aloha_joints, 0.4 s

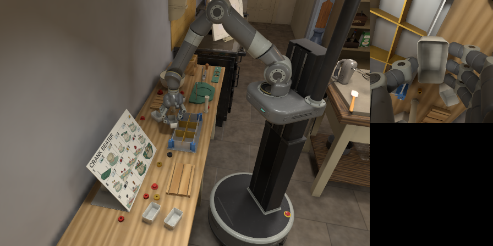R joints 36 45 4 109 -12 28 -29, 498 -276 126, 4 0 -100, 99 -11 4, 44, tips 0 -33 176, 30 34 178, 0 34 178, -30 34 178. Torso joints 931. Base. Camera 847 910 1036, -27 -75 -61, -94 33 1
[0.636, 0.793, 0.077, 1.904, -0.217, 0.480, -0.509, 0.29, 0.000, -0.033, 0.176, 0.030, 0.034, 0.178, 0.000, 0.034, 0.178, -0.030, 0.034, 0.178, 0.931, 0.000, 0.000, 0.000]

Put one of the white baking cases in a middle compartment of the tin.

[0.607, 0.760, -0.010, 2.036, -0.061, 0.371, -0.245, 0.19, 0.000, -0.026, 0.174, 0.030, 0.029, 0.177, 0.000, 0.029, 0.177, -0.030, 0.029, 0.177, 0.931, 0.000, 0.000, 0.000]
